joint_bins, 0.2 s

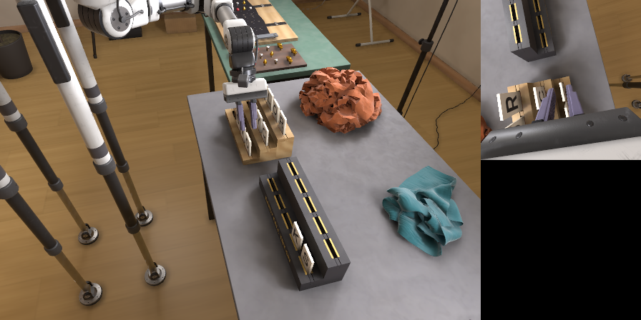R joints -36 82 93 133 98 67 0, 530 -278 117, -5 -43 -90, -99 11 1, 22. Torso joints 638. Base. Camera 270 -933 710, 24 65 -72, 94 -34 0

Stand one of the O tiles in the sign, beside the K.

127 127 132 128 131 126 129 50 128 128 128 128
